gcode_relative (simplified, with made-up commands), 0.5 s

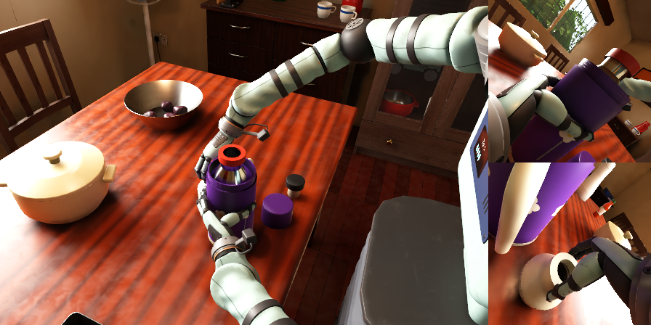R 542 -220 71, 0 0 -100, 55 84 0, 65, tips 13 -8 104, 18 70 105, 3 68 106. L 447 -104 128, -3 -100 3, -100 3 0, 81, tips 13 12 102, 18 -98 99, 4 -98 102. Base. Camera 227 407 674, 28 -73 -63, -92 -38 4

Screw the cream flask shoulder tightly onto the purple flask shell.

T1 G91 G1 X0.5 Y-0.1 Z35.0 A-0.1 B-0.3 C7.3 S44.0
T1 M100 (thumb) 1.0 32.4 -0.3
T1 M100 (index) -0.5 -20.1 -4.0
T1 M100 (middle) -0.1 -8.8 -2.8
